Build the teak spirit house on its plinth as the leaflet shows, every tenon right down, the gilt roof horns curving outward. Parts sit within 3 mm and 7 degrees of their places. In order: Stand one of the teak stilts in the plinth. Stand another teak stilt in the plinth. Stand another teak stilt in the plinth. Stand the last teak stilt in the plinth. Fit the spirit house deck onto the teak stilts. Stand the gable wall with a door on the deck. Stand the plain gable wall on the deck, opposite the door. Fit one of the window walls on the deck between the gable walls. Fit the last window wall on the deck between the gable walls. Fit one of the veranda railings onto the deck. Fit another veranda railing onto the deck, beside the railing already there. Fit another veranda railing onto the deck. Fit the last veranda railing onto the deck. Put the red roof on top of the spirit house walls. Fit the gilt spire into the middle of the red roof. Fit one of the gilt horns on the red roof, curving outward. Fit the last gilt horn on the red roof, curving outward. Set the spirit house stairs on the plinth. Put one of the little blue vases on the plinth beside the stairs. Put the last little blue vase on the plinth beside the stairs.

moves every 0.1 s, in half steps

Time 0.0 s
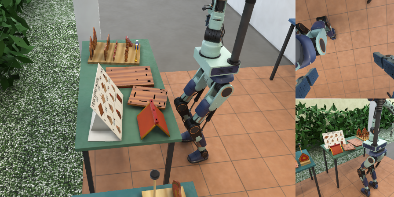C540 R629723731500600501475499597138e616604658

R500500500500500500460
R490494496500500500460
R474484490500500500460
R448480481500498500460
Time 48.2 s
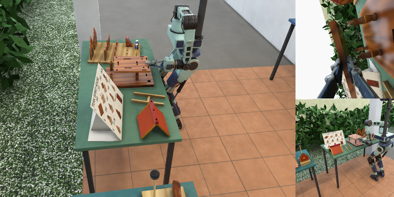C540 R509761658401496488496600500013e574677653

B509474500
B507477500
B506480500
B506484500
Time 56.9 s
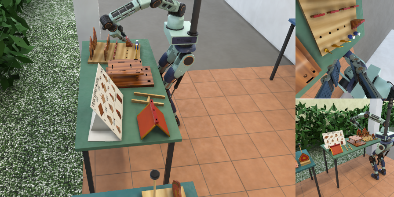C540 R461731699535572560495438578027e513655691

R423496520482550529500
R418496524482550529500
R418498524482550527500
R417498528482552527500
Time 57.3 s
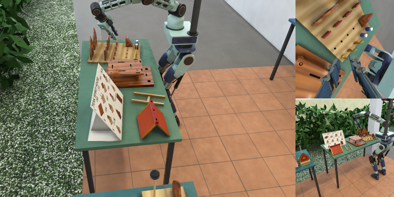C540 R443730703537586534538452579027e501655702

R414500534485552526500
R412502537485552526500
R412506540483552525500
R410508541484554524500
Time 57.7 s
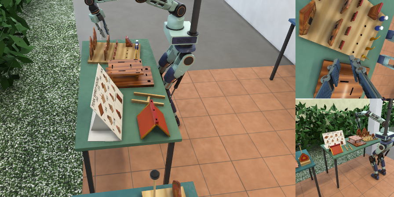C540 R426730710530595513571469564027e491656715

R409514545483556522500
R411520547483554522500
R415522548486552519500
R418526545485552517500
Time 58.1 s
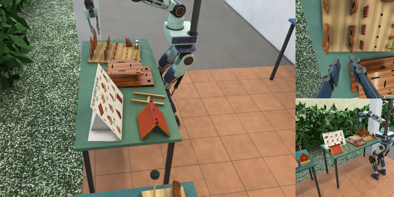C540 R405733722513599489596490526027e483660729

R430530540487544515500
R451526529489532512500
R471516517493520508500
R488508508
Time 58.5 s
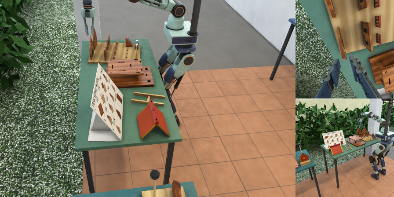C540 R393738729501598479600499501027e480664737

hold
hold
hold
R501514498
